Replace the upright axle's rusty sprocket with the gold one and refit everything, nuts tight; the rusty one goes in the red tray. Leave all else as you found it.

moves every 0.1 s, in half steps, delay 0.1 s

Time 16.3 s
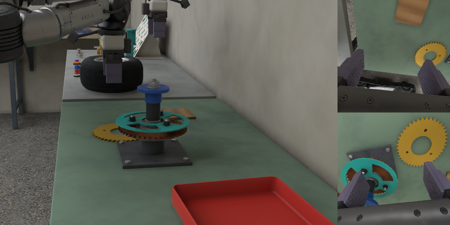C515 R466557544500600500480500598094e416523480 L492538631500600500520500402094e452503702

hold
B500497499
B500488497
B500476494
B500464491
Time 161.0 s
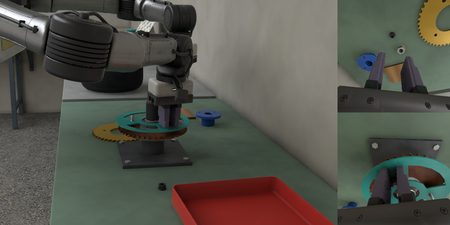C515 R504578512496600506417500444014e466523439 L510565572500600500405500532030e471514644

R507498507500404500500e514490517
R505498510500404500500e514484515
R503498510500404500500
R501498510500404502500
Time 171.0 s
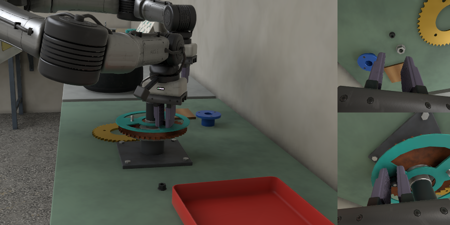C515 R502578512503600507405500532014e464524436 L510565572500600500405500532030e471514644

R504500500500454500500
R508500499500412500500
R510500501500394500500
R510500503500390500500
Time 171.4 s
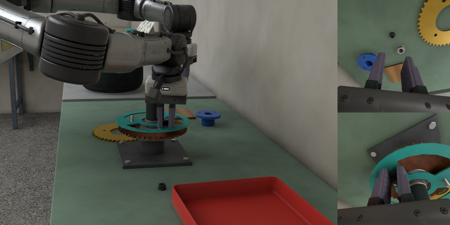C515 R503578512499600507401500488014e465523438 L510565572500600500405500532030e471514644

R511500505500390500500e514486515
R509500507500390500500
R507500509500390500500
R505500510500392500500
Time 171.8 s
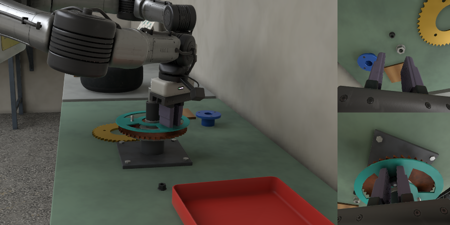C515 R505578513494600505443500418014e468521441 L510565572500600500405500532030e471514644

R503500512500392498500
R501500510500398498510e514486519
R501500508500436500509e509486511
R500500502500478500500e502498504
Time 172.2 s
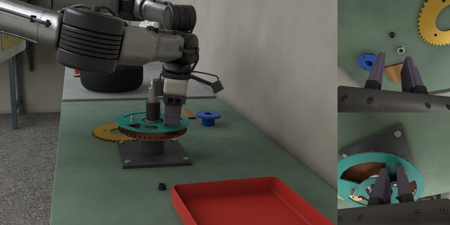C515 R505578515493600499516500401014e471519445 L510565572500600500405500532030e471514644

hold
hold
hold
R500500500500508500500
